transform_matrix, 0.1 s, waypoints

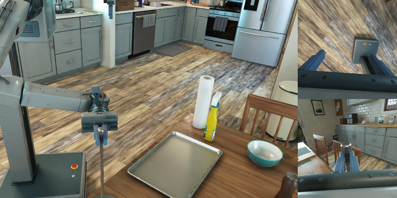R 377 -771 294, 5 -100 -5, -100 -5 0, 9. L 451 377 470, 0 0 -100, 0 -100 0, 110. Camera 379 -1378 728, 18 88 -44, 98 -17 6
right matrix: 0.002 -0.999 0.046 0.377 -0.046 -0.046 -0.998 -0.771 0.999 -0.001 -0.046 0.294; gripper: 0.009
left matrix: 1.000 -0.001 -0.002 0.451 -0.001 -1.000 0.001 0.377 -0.002 -0.001 -1.000 0.470; gripper: 0.110

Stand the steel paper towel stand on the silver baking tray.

right matrix: 0.000 -0.999 0.052 0.377 -0.051 -0.051 -0.997 -0.770 0.999 -0.003 -0.051 0.303; gripper: 0.000
left matrix: 1.000 -0.001 -0.001 0.450 -0.001 -1.000 0.000 0.378 -0.001 0.000 -1.000 0.470
